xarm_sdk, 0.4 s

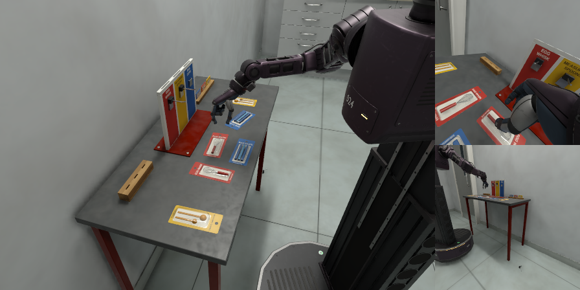R 372 -350 909, 6 32 -94, 100 -8 4, 18, tips 13 18 104, 13 61 105, 6 36 62, -8 34 56, -18 32 50. Base. Camera 454 470 1459, -6 -78 -62, -100 9 -1
arm.set_servo_cartesian([371.5, -350.5, 909.0, 177.7, -19.0, 86.0])
arm.set_gripper_position(193)
arm.move_thumb(12.6, 17.6, 104.4)
arm.move_index(12.9, 60.6, 105.1)
arm.move_middle(5.5, 36.3, 62.3)
arm.move_ring(-8.2, 33.8, 55.9)
arm.move_little(-18.0, 32.5, 50.3)
base.move(0.0, 0.0, 0.0)

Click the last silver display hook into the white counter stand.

arm.set_servo_cartesian([409.6, -352.6, 900.3, 178.6, -37.2, 69.1])
arm.move_thumb(12.3, 17.1, 104.3)
arm.move_index(12.8, 60.8, 105.1)
arm.move_middle(5.5, 36.3, 62.4)
arm.move_ring(-8.2, 33.9, 56.0)
arm.move_little(-17.9, 32.5, 50.4)
base.move(0.0, 0.1, 0.0)
